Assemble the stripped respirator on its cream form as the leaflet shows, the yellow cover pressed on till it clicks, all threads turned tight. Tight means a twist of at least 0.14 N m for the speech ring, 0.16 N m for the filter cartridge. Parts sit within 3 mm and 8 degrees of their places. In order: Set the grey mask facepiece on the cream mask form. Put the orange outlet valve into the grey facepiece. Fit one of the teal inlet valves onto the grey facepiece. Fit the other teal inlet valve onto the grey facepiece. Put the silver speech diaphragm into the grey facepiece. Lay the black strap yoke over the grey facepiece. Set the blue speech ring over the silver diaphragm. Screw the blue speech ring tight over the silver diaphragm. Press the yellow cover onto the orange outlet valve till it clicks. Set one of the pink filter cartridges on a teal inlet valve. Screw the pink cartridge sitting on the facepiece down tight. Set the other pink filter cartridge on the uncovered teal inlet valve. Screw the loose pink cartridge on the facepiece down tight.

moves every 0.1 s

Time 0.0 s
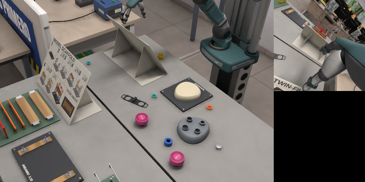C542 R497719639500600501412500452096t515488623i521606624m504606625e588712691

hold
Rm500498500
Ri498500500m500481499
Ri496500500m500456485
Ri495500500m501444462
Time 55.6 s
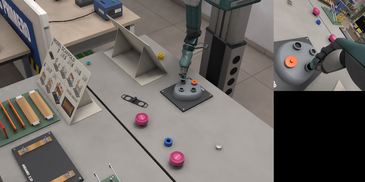C542 R566792617500600499452499413001t515539625i524556626m506556625e567654628

R500502499501497502500
R501504499501494504500
R502507500500494504500
R501509500500496503500
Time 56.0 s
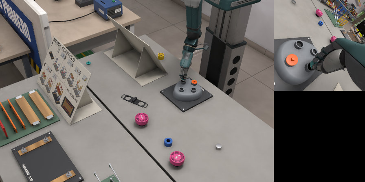C542 R566794617496600500457498410001t515539625i524556626m506556625e568656627

R500508500
R500507500
R500506500
R500504500
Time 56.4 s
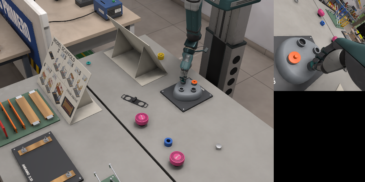C542 R566798617494600500459498409001t515539625i524556626m506556625e568660626

R500503500
hold
R500501501
hold
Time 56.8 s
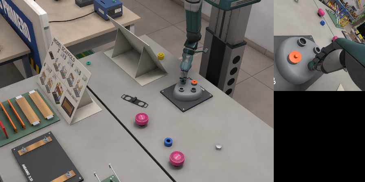C542 R566798617494600500459497409001t515539625i524555626m506556625e567661626

hold
Rt501504499m500499500
Rt500501500i500499500
Rt500499500i500501500m500501500
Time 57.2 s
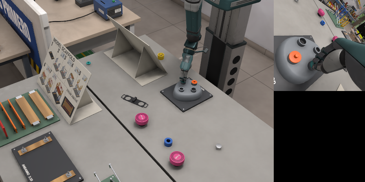C542 R566798617494600500459497409002t515539625i524555626m506556626e567661626

Rt500497500i500504500m500503500
Rt500495500i500506500m500505500
Rt500489499i500511499m500511499
Rt500492499i500511499
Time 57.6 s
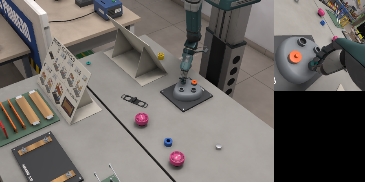C542 R566798617494600500459498409012t515534625i524560625m506562626e567661626

Ri500509500m500503500
Ri500501500
Ri500497500
R500498500i500496500
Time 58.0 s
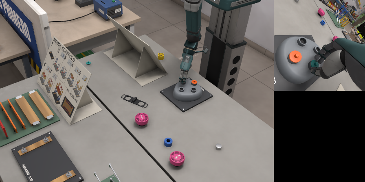C542 R566799617494600500459498409022t515529624i524567625m506565626e567661626

R498492499m500499500
R496487499501501500500
R494485499
R493486499501501500500
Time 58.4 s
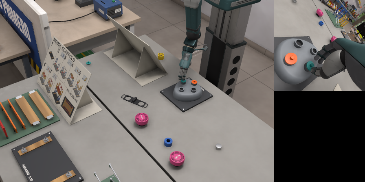C542 R565795617494600501458498409021t515529624i524564625m506564626e567655627

R495492499
hold
hold
B501500500
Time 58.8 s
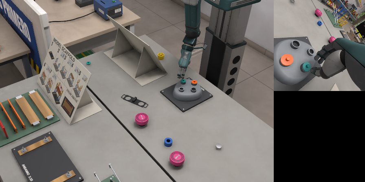C542 R563792616494600502458499409021t515529624i524564625m506564626e566653628

B508500500
B520500500
B534500500
B546500500
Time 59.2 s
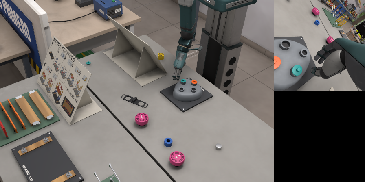C542 R556792613494600501458499409021t515529624i524564625m506564626e559653624

B554500500
B558500500
R500499500 B558500500
B555500500
